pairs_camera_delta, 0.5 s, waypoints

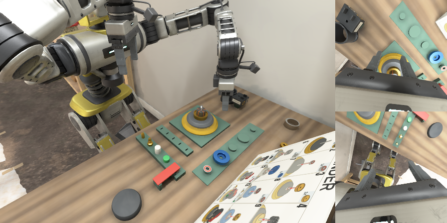R -115 -146 531, 1 78 63, -16 62 -77, 92. L 220 -34 672, 16 75 64, -29 66 -70, 52. Base. Camera 1289, -1 -78 -63

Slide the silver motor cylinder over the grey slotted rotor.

R: position x=+0 y=+0 z=+0 | L: position x=+196 y=+33 z=+13 rotation rx=-2.9 ry=-2.4 rz=-25.9 grip=+10 | base forward=+0 left=+0 turn_left=+0.0
